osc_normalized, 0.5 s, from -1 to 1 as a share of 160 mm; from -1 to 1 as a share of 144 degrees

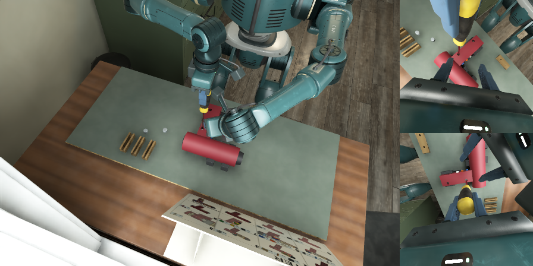R 489 -48 230, 0 1 -100, 100 8 0, 28. L 519 7 170, -49 -36 -79, -60 80 0, 60. Base. Camera 973 99 839, -51 -16 -85, -36 93 3

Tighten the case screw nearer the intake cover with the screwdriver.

[-0.002, 0.000, -0.075, 0.000, 0.000, -0.112, 0.66, 0.000, 0.000, 0.000, 0.000, 0.000, 0.000, -0.08, 0.000, 0.000, 0.000]
